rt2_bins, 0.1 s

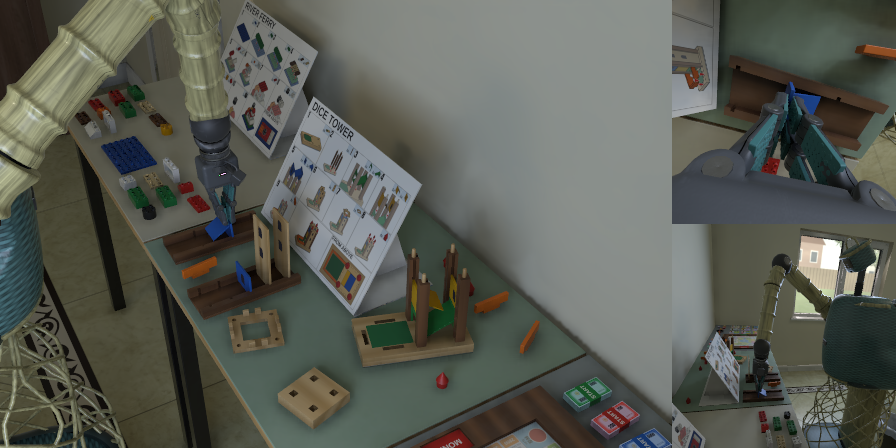R 578 125 66, 4 0 -100, -100 -9 -4, 4. Base. Camera 216 -1400 1140, 31 75 -58, 92 -39 -2

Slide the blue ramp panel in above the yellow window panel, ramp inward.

0 128 128 132 128 128 128 255 128 128 128
